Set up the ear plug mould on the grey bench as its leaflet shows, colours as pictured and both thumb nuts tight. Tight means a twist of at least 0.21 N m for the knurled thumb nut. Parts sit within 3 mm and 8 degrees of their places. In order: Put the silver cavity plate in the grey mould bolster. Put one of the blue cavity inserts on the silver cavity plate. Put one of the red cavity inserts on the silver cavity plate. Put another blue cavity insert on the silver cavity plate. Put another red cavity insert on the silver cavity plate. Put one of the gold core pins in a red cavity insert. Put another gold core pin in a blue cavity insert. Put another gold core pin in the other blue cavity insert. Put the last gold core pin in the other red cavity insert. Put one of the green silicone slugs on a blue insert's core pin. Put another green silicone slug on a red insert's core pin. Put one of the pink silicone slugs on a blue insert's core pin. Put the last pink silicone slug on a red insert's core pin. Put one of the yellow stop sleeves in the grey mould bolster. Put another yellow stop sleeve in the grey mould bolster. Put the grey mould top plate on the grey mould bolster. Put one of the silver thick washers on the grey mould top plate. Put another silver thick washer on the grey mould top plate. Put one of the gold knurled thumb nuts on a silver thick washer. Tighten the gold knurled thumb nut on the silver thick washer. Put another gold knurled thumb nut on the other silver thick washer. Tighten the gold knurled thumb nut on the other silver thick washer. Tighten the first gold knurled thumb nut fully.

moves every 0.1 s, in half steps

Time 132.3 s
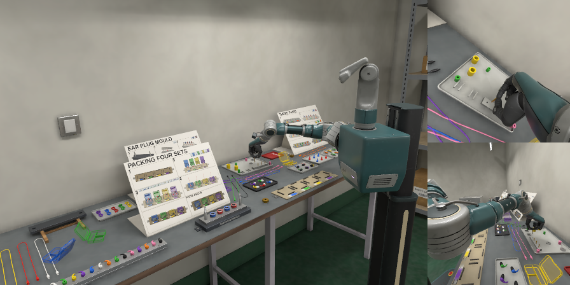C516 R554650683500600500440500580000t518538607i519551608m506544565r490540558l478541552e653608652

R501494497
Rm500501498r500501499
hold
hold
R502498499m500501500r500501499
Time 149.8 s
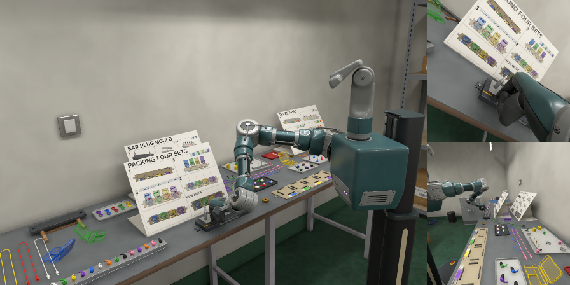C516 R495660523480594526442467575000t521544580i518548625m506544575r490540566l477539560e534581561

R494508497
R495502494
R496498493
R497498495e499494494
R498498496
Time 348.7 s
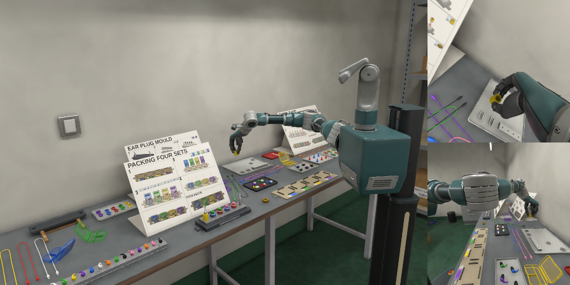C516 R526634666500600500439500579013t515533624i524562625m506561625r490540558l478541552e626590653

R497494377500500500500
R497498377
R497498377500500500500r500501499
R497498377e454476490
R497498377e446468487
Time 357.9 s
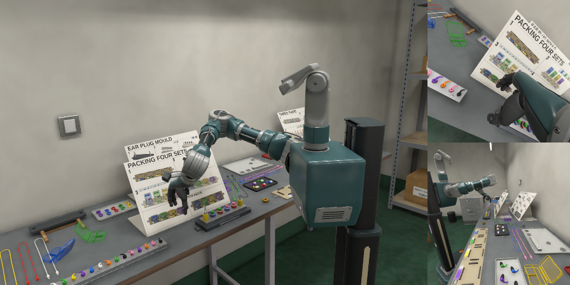C516 R461635505498600501440498580065t515507624i524587625m506587626r490540566l479539559e505569564

B561548500
B562549499
B562549499
B562549499
B561548500
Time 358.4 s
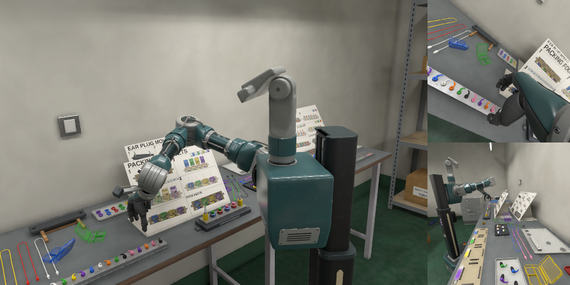C516 R430635480498600501440498580065t515507624i524587625m506587626r490540566l479539559e474569539

B561547500
B559547499
B558546499
B556544499
B554542500
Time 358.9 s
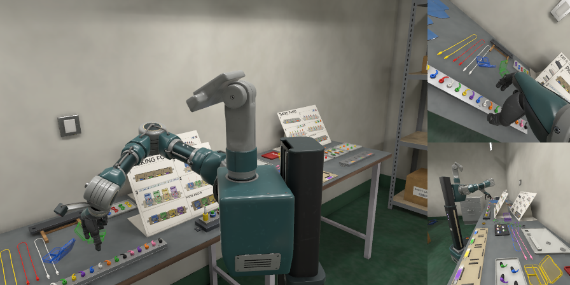C516 R401635456498600501440498580065t515507624i524587625m506587626r490540566l479539559e445569515

B551540500
B548538500
B545535499
B541532499
B537529499
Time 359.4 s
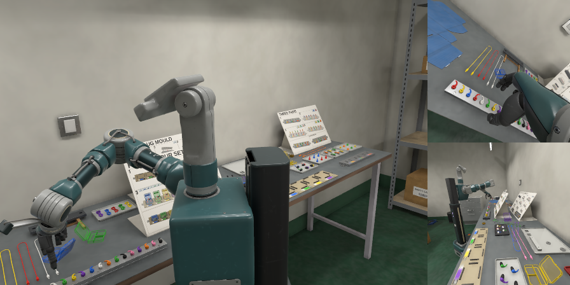C516 R378635438498600501440498580065t515507624i524587625m506587626r490540566l479539559e422569496

B533527500
B530524500
B526520500
B521516500
B516513500
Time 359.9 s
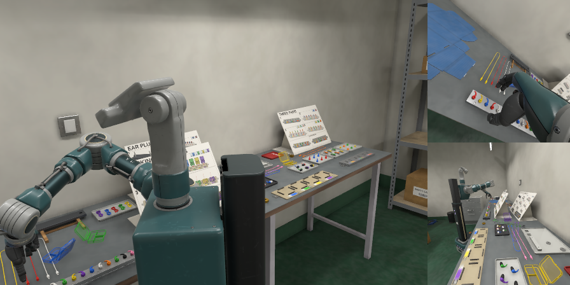C516 R365635427498600501440498580065t515507624i524587625m506587626r490540566l479539559e408569485

B512509500
B507506500
hold
hold
hold
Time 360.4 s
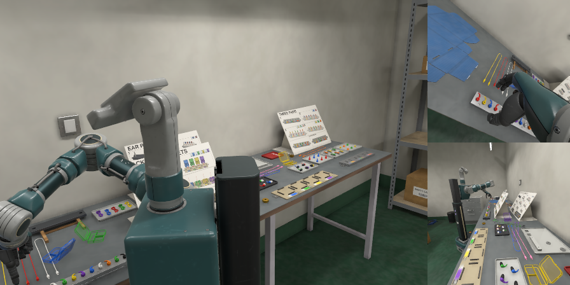C516 R363635425498600501440498580065t515507624i524587625m506587626r490540566l479539559e404569482

hold
hold
R494500523
R488500554
R481500587
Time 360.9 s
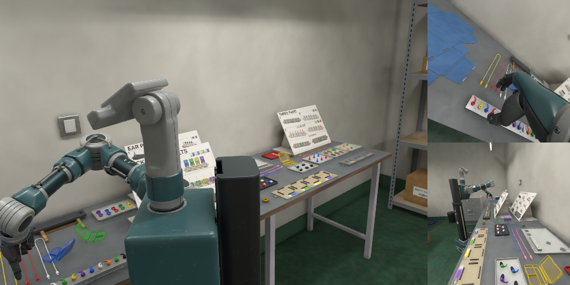C516 R361635432498600501440498580065t515507624i524587625m506587626r490540566l479539559e407570486

R478500603500498500500e560510570
R473500612
R472498613500498500500
R472500613
R473500614e559518548
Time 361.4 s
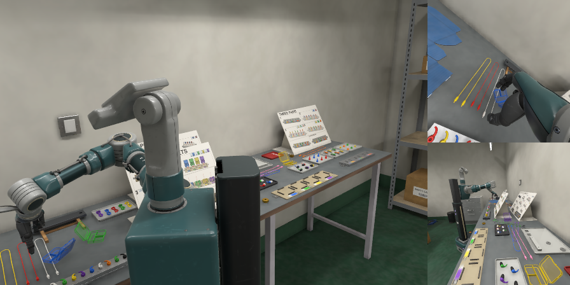C516 R353635461499600500439499579065t515507624i524587625m506587626r490540566l479539559e422575502

R473500614500500500500e555514539
R471498615500498500500e553516535
R472500614e545518528
R472500614e540516524
R472500614e529512516
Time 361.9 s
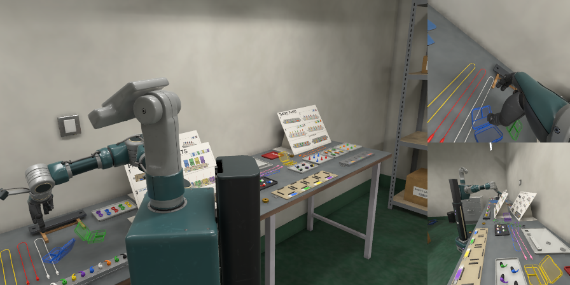C516 R345636491500600500438500578065t515507624i524587625m506587626r490540566l479539559e434578510

R471500615
R471498615500498500500
R472500614
R472498614
R472500613e483502493
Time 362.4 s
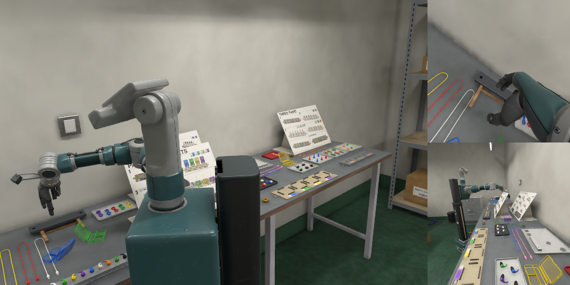C516 R337636521500600499437501578065t515507624i524587625m506587626r490540566l479539559e437581512

R471508611501498502500e478502489
R471520604
R480552577
R487578543
R495580516
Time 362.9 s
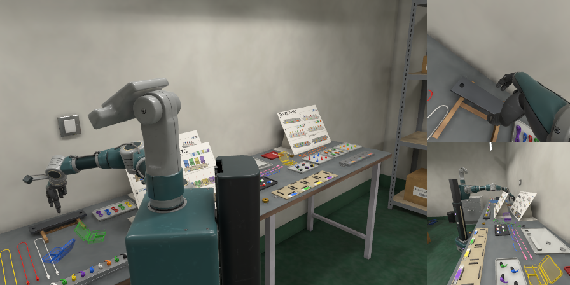C516 R332648541500600500437501577065t515507624i524587625m506587626r490540566l479539559e431584509

R499562503
R503532496
R502512495
hold
hold
hold
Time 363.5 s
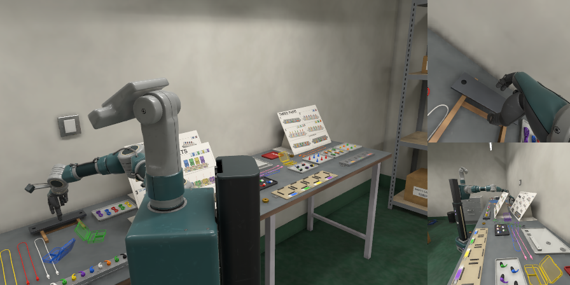C516 R331655541500600500437500577065t515507624i524587625m506587626r490540566l479539559e429588509

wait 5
R504496498
hold
hold
R504498498
hold
hold
R501520502502500499500
R497538506
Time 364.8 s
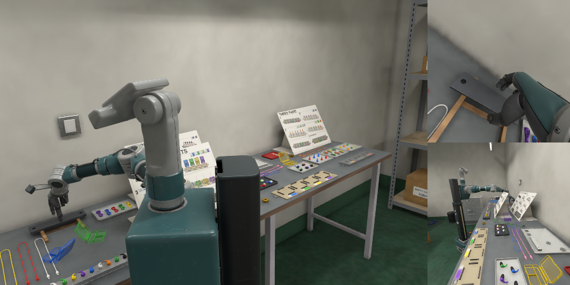C516 R332657542500600500437500577065t515507624i524587625m506587626r490540566l479539559e429588508

R496542505
R498530501500500500500
R504516498e488504495
hold
hold
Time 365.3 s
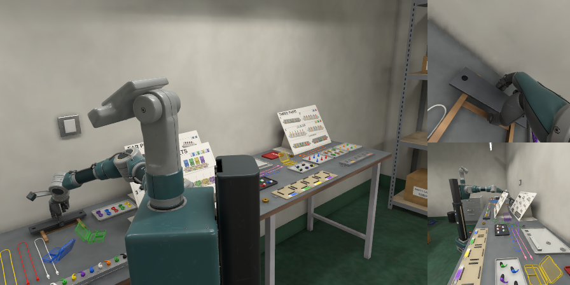C516 R331663543500600500437500577065t515507624i524587625m506587626r490540566l479539559e426590507

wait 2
Rt500506500i500495500m500495500
hold
Ri500495500m500495500
Rt500504500i500495500m500495500
Rt500504500i500495500m500494500
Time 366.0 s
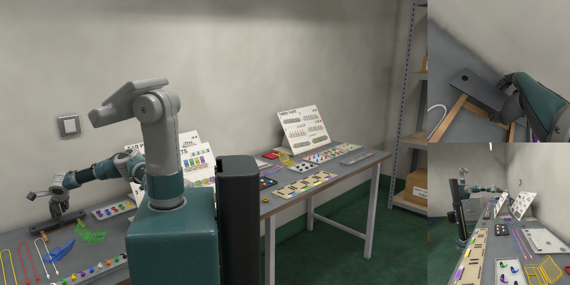C516 R331663543500600500437500577053t515513624i524581625m506581626r490540566l479539559e426590507

Rt500504500i500495500m500494500
Rt500504500i500501500m500500499
Rt501506500i499497500m500496499
Rt502520497i499490499m500489497r500501498l500500498
Rt503531492i498482497m499482495r500500497
R503490496t503534490i498481496m499481494l501500497
R503474496t503535490i498480496m499480494r500500497
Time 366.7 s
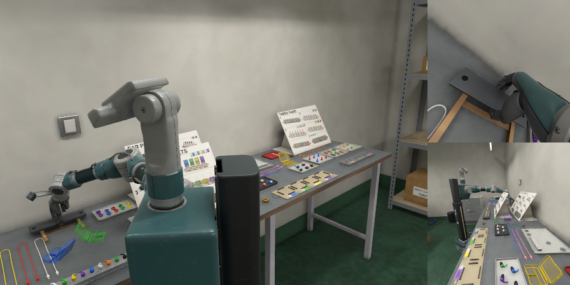C516 R331663543501600500437500577046t515517624i523578625m506578625r490540563l479539557e426590507

R503454496r500500497l501501498
R503430496t503535489l500500498
R503406494t503536489r500500497l500500498
R504388491
R505392470r500501497l500501498e505462502
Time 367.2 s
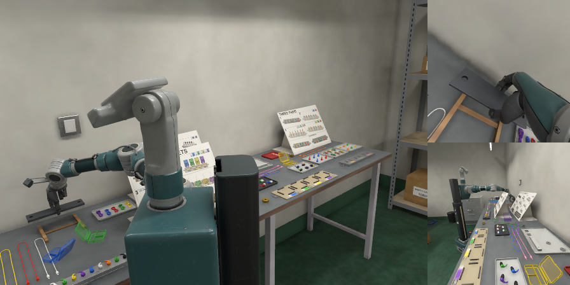C516 R331646542500600500437500577045t515516625i523577625m506577625r491540559l479540554e429585509

R508412439
R510442408
R511468390t502536489r499501499l500501498
R512488382499502498500
R511494381e492488493
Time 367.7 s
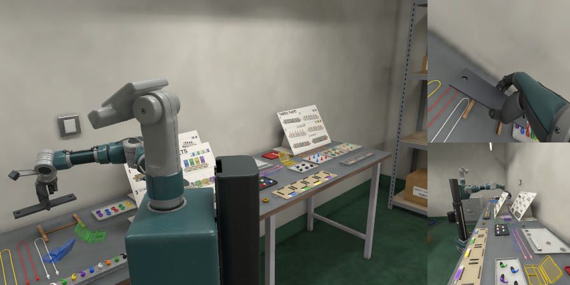C516 R333634521500600501437500578045t515516625i523577626m506577625r490542557l478541551e433580510

R511494381r500501499e483488489
R511494381500500500500e479488486
R512494382e473490483
R512494382500502500500e468488478
R512494382e461488473
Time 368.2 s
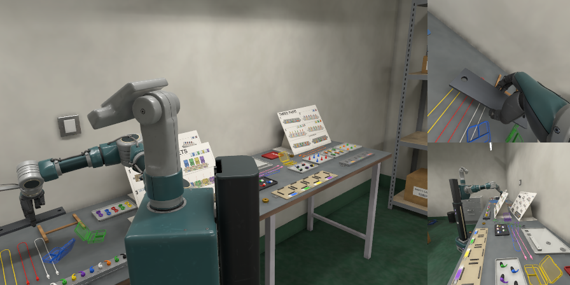C516 R336635491500600501438500578045t515516625i523577625m506577625r490542556l478541551e428576506

R511494381e455486467
R512494382e453486464
R512494382e451488458
R512494382e447488451
R512494382500502500500e447486447
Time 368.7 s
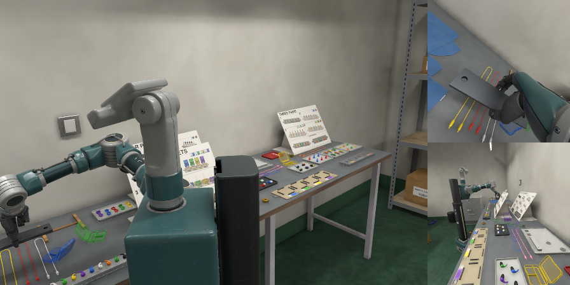C516 R338635462500600501438500579045t515516625i523577625m506577625r490542556l478541551e416573497

R512492382e446488441
R512492382e446492436
R510494383e447492431
R511494385e449492425
R512494387500502500500e452494423
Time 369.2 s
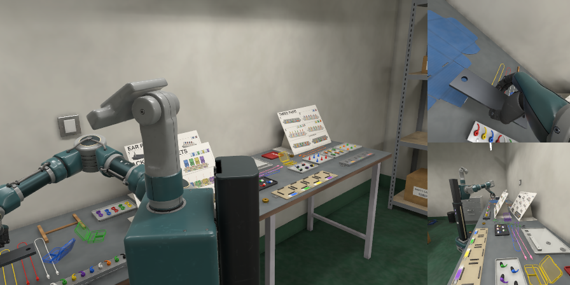C516 R341635432500600501439500579045t515516625i523577625m506577625r490542556l478541551e403570480

R512494390e456498421
R512494403e465500430
R510494425e476496442
R507494453
R502492478
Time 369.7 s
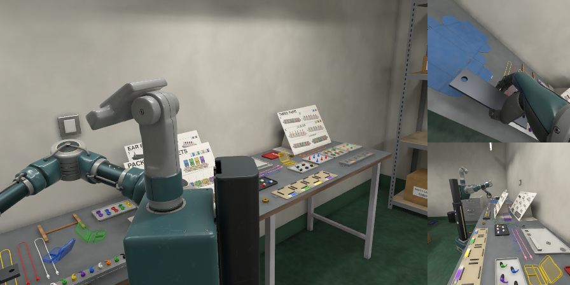C516 R343635411501600501440500580045t515516625i523577625m506577625r490542556l478541551e395569464

R502492495
hold
R504494498
hold
B498498500
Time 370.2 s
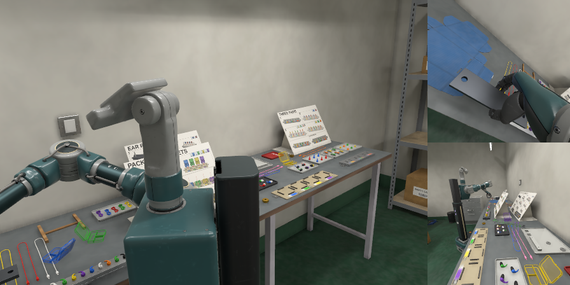C516 R343635410501600501440500580045t515516625i523577625m506577625r490542556l478541551e395570463

Rt501536488m500482495r500501500 B494495500
B488491500
B483487500
B479484500
B475480500
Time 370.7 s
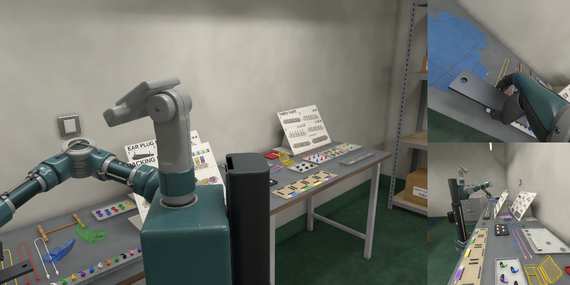C516 R351635416501600501440500580045t512517624i524577626m507578626r490543556l478541551e401569469

Rt505536489i499482496m499481494 B471477500
B466473500
B463470500
B459467500
B455465500
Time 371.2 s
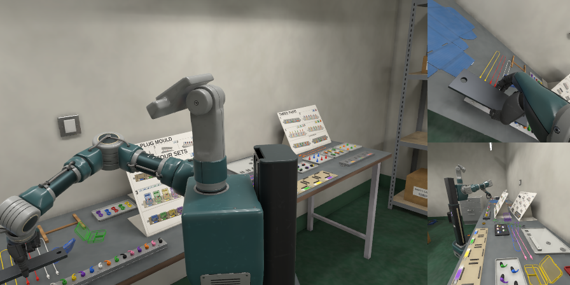C516 R369635431501600501440500580045t513517624i524577626m506578626r490543556l478541551e418569483

B452463500
B449460500
B447458500
B444456500
B442454500
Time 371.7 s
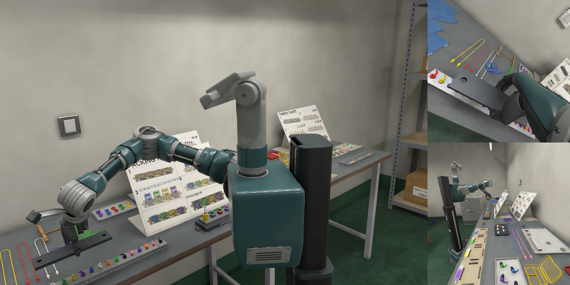C516 R395635453501600501440500580045t513517624i524577626m506578626r490543556l478541551e444569503

Rt505536489 B440452500
B439452500
B438451500
B438451500
B438450501
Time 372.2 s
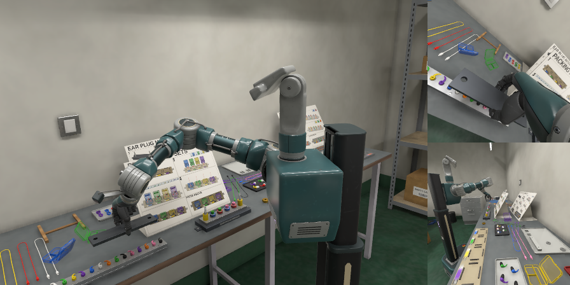C516 R426635478501600501440500580045t514517624i524577626m506578626r490543556l478541551e474570528

B438451500
B438451500
B439452500
B441453500
B442454500
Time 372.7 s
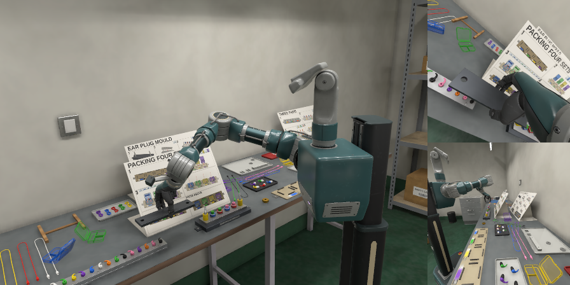C516 R456635503501600501440500580045t514517624i524577626m506578626r490543556l478541551e505570553

B444456500
B446458500
B449460500
B452462500
Rt505536489i498481496 B455464501
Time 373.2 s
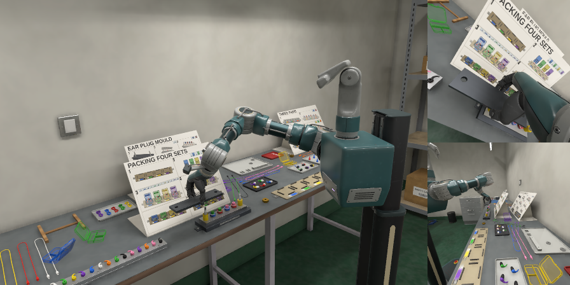C516 R482635524501600501440500580045t514517624i524577626m506578626r490543556l478541551e531570575

B459467500
B463470500
B467474500
B470477500
B474480500
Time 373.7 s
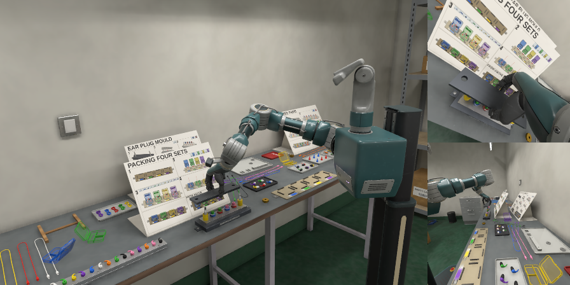C516 R499635538501600501440500580045t516516624i524577626m506577626r490543556l478541551e549570590

B479483500
B484487500
B489491500
B494495500
hold
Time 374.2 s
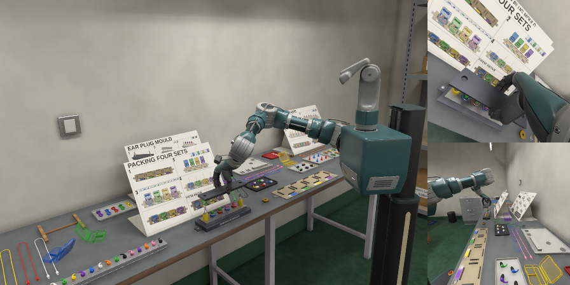C516 R506635544501600501440500580045t516516624i524577626m506577626r490543556l478541551e557570596

hold
hold
hold
hold
R502512495500498500500
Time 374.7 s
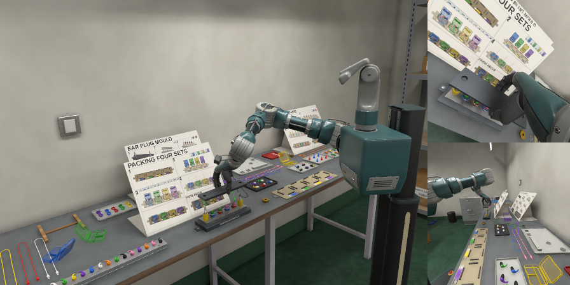C516 R506635543501600501440500580045t516516624i524577626m506577626r490543556l478541551e557570596

R500530491500496500500
R501538493
R501524497
R502510499
Rt502536489m499482495
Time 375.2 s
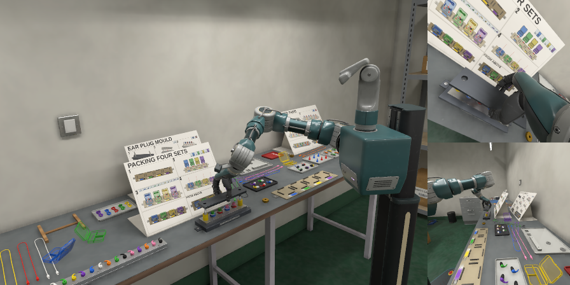C516 R505643543501600500438500579045t516516624i524577626m506577626r490543556l478541551e556574596

R504494498
R504494498
hold
hold
hold
R501494497
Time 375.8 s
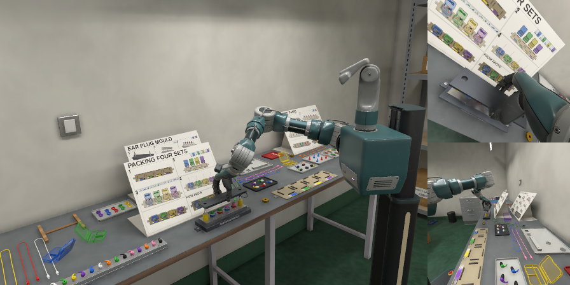C516 R505643543501600500438500579045t515516624i524577626m506577626r490543556l478541551e556574596

hold
R502494499
hold
hold
hold
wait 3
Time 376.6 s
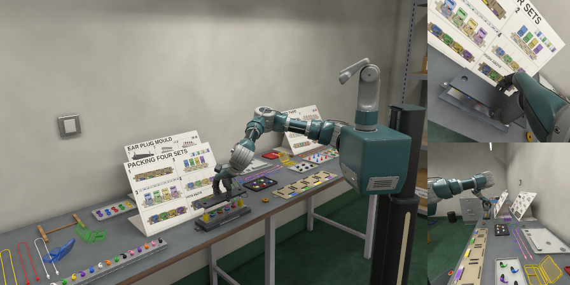C516 R505643543501600500438500579045t515516624i524577626m506577626r490543556l478541551e556574596

R503498496
R503504496
R503510496
R502508499
R502502499
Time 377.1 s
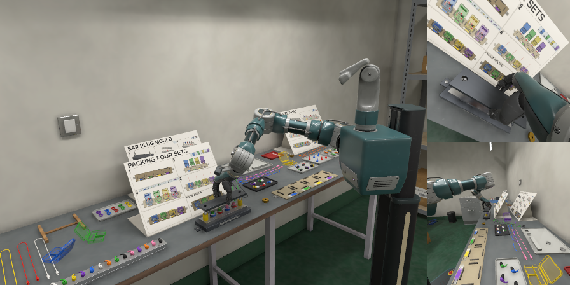C516 R505646543501600500438500579045t515516624i524577626m506577626r490543556l478541551e555575595

hold
hold
R502502499
R502510499
R502514499
R503508496
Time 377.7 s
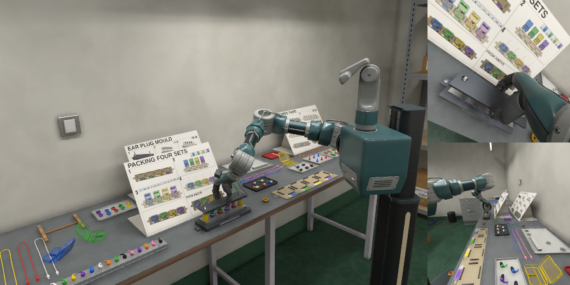C516 R505648543501600501438500579045t515516624i524577626m506577626r490543556l478541551e555577595

R503506496e498504496
R503504496t502536489m500482495e498504496
R502500499e499502498
Re499500498
hold
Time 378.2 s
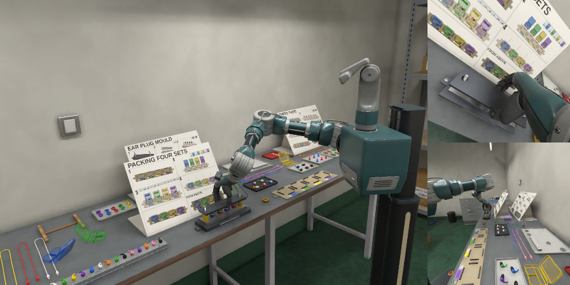C516 R505650543501600500439500579045t515516624i524577626m506577626r490543556l478541551e555578595

hold
R503496496
R503498496
R503504496
R503506496
R501502497
hold
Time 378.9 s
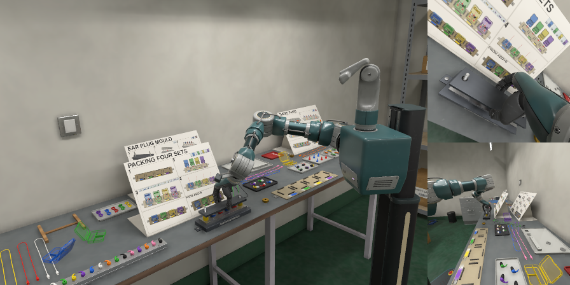C516 R505652543501600500439500579045t514517624i524577626m506577626r490543556l478541551e554579595

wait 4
R501498497t501519497i499490499m500491498
Rt501500500i500499500m500499500
Rt500499500i500501500m500501500
Rt500499500i500502500m500502500
Rt500499500i500502500m500502500
Rt500498500i500502500m500502500
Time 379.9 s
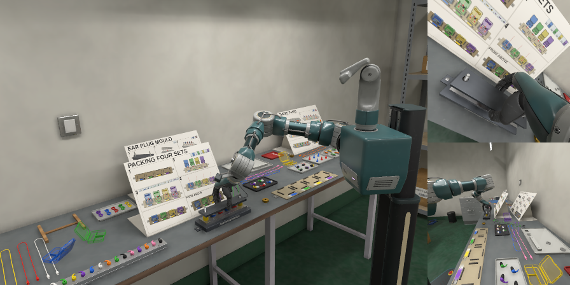C516 R505652542501600500438500579051t514514625i524580626m506580626r490543556l478541551e554579595

Rt500492499i500507499m500507499r500498503l500500502
Rt501492500i500509500m500508499r500497504l500499503
Ri500506500m500505499r500498506l501498506
Rt501498500i500501500r500499505l500499503
Rr500499503
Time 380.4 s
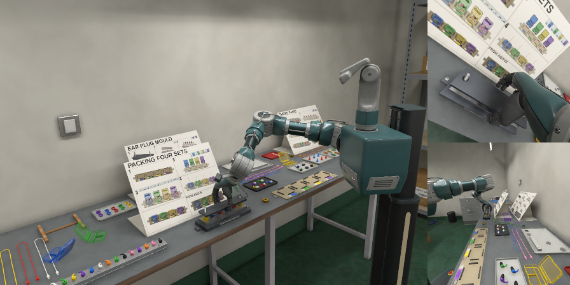C516 R505652542501600500438500579066t515506624i524587625m506587625r490540563l478540556e554579595

Rt500501500r500500502l500500502
R504490498r500500502
R504478498
R502460499r500500502l500500502
R502444499e507466501
